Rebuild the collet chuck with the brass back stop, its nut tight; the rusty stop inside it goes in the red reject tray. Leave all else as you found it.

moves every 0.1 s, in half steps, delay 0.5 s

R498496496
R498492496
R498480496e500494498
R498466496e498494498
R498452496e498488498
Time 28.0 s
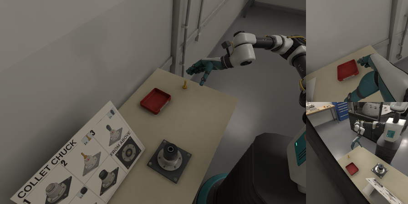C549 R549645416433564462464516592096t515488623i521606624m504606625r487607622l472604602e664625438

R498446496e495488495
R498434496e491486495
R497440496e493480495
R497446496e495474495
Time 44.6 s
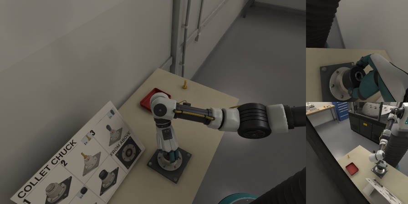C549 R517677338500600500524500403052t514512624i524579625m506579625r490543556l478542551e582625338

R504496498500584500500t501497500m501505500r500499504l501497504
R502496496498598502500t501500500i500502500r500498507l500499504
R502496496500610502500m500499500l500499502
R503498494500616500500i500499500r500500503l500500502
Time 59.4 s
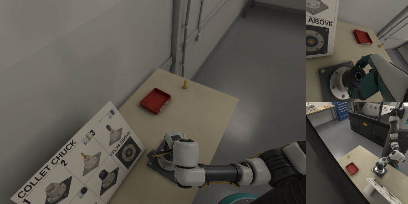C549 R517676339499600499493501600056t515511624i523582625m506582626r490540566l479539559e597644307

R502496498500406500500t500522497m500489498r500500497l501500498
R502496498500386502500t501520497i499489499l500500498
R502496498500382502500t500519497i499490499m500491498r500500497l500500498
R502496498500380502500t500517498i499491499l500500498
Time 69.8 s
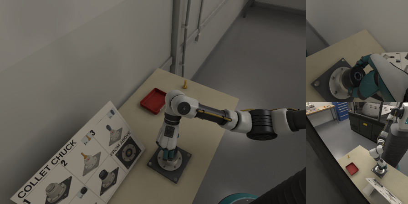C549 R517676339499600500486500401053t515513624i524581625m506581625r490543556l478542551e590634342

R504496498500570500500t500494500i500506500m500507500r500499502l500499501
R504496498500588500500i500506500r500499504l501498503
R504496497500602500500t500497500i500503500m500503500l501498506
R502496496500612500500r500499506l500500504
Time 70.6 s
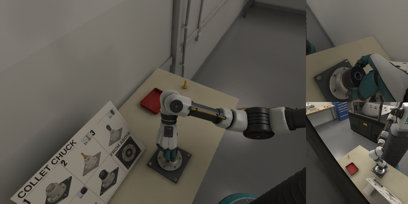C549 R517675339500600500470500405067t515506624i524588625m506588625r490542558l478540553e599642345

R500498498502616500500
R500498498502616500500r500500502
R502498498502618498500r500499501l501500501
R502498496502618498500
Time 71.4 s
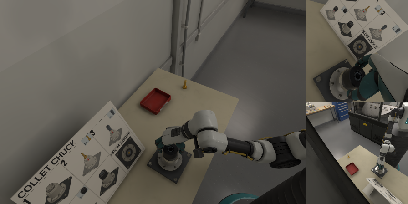C549 R517675339499600498406500535067t515506624i524588625m506588625r490541566l478539559e613656318

R500494496502554498500t500505500i500495500m500495500
Rt500501500i500499500m500499500
R504494498t500509500i499496500m500496499r500500499l500500499
Rt501518498i499492499m500492498r500500497l500500497
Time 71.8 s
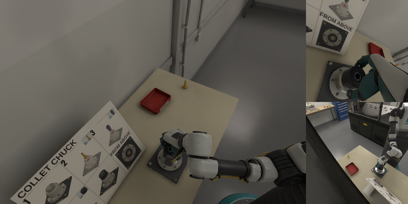C549 R517676339499600499462501592062t515508624i524585625m506586625r490540566l479539560e602648308

R502496498500494500500t501524497i499489499m500490498
R502496498500458500500t501522496r500500497
R502496498500416500500t501523496i499487499m500489498r500500497l501501498
R502496498500390500500t501521497i499488499l501501498
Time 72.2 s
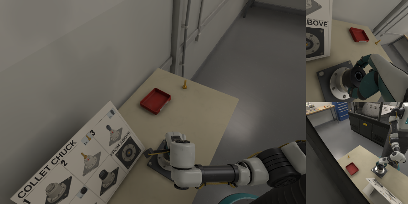C549 R517676339500600500495500600056t515511624i524582625m506582626r490540566l479539560e597644307

R502496500500384502500t501519497i499489499m500490498r500500497l501501498
R502496498500384502500t500518498i499490499m500491499r500500497l500500498
R502496498500384502500t500517498i499491499m500492499l500500498
R502498498500382500500t499515498r500501497l500500498
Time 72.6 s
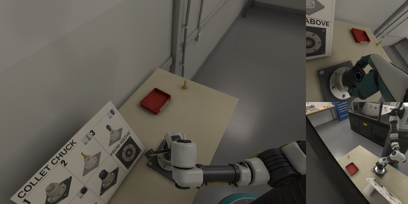C549 R517676338500600499477501597052t515513624i524581625m506581625r490540563l479540557e602648308

R502498498500382500500i499492499m500493499l500500498
R502498498500380500500t499514498l500501498
R502498498498382500500r499501499
R502498498498384500500
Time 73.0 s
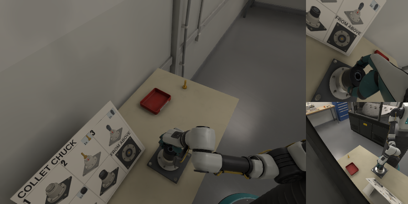C549 R517675339500600499414500551053t516513625i524581626m506581625r491540559l479541554e613656318

R502498498498382500500
R502498498498382500500t499515498r500502499
R502496498498388498500
R504490498498422498500
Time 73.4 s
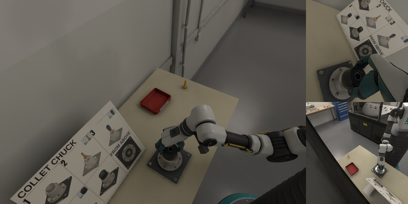C549 R517675339500600501404500471053t516513625i524581625m506581625r491541557l479541551e612653337

R504484498498464498500
R504484498
hold
hold
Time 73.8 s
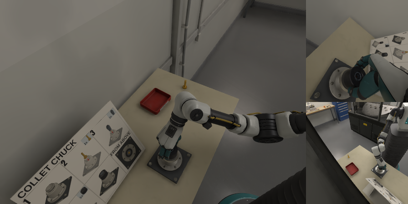C549 R517675339499600501455500411053t515513624i524581625m506581625r490542556l478542551e598641344

Rt502514498
hold
R502484498
R502466498
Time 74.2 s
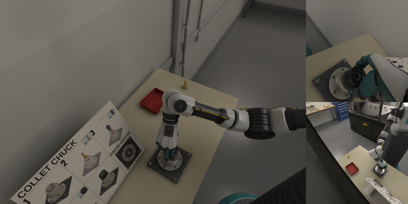C549 R517674339500600500478500402053t514513624i524581625m506581626r490543556l478542551e595638344

R502448498
R504440498
R513440510
R530454534
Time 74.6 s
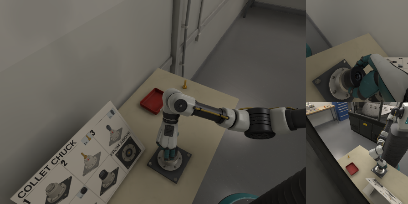C549 R517674339500600500478500402053t514513624i524581625m506581626r490543556l478542551e595638344

R549470562500502500500
R563486580
R570502585
R567524581
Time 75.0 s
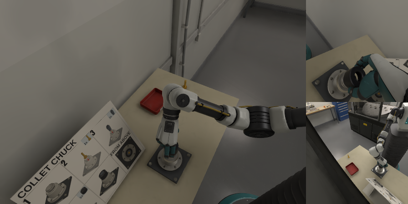C549 R517665339500600500478500402053t515513624i524580625m506581626r490543556l478542551e594636346

R558550567
R542574549500502500500
R528588532
R516586516
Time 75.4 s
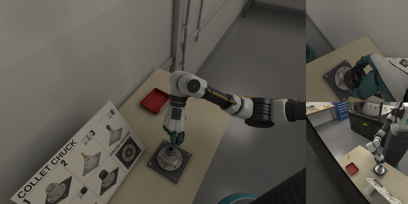C549 R527660352500600500477500403053t515513624i524580625m506581626r490543556l478542551e605636362

R507572505
R504556500
R502536498
R502516498
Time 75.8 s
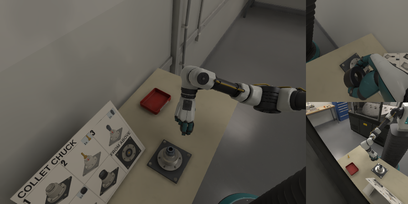C549 R537673365500600500477500403053t515513624i524580625m506581626r490543556l478542551e616638371

hold
hold
hold
R502506498
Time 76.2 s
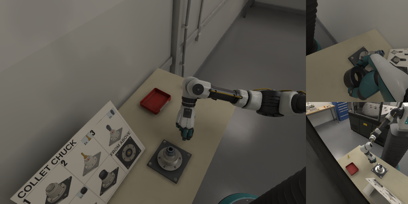C549 R538688367500600500476500403053t515513624i524580625m506581626r490543556l478542551e616641367

R502518498
R502524496
R502520496
R502510496
hold
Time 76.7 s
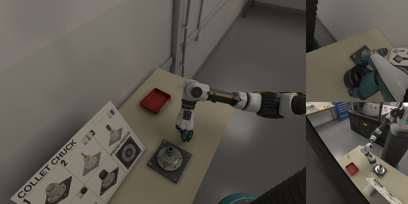C549 R538689367500600500476500403053t515513624i524580625m506581626r490543556l478542551e616641367

hold
R502498498500504500500t501511499i499495500m500495499
Rt500504500i500498500m500498500
R502496498500504500500t500499500i500501500m500501500
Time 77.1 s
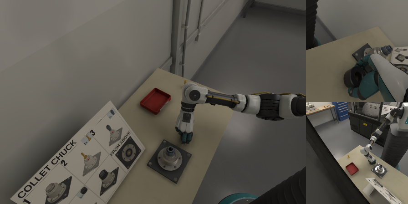C549 R539695367500600500477500403053t515513624i524580625m506580626r490543556l478542551e616642365

Rt500497500i500503500m500503500
Rt500495500i500505500m500505500
Rt500490500i500510500m500510500r500498504l500500503
Rt500492500i500508500m500508500l500499503
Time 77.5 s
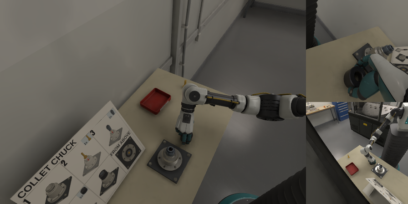C549 R538695367500600500475500403053t515512624i524581625m506581626r490543556l478542551e616642365

Rt500496500i500504500r500498507l501498506
Rl500499504
R502486498r500500504
R502468498r500500502l500500502
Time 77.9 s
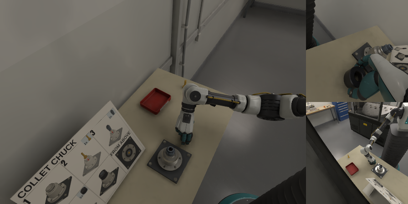C549 R538695367500600500474500403061t515508624i524585625m506585626r490543556l478542551e616642365

R502450498502500502500r500500502
R502440498503502508500r500500502
R502436496508502517500l500500501
R503432492511502526500
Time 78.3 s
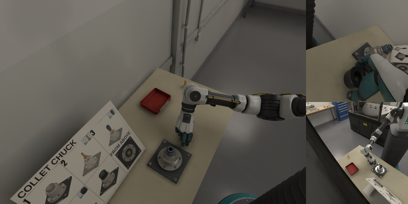C549 R539695367500600500474500403074t515502624i524591626m506591626r490540563l478540557e616642366

R502430484512500534500t500512500i500489500m500488500l500499501
R497432477512500536500
R486438466510500533500t500502500i499500500m500500499
R473442454507500529500t501509500i499496500m500497499r500500499l501500499
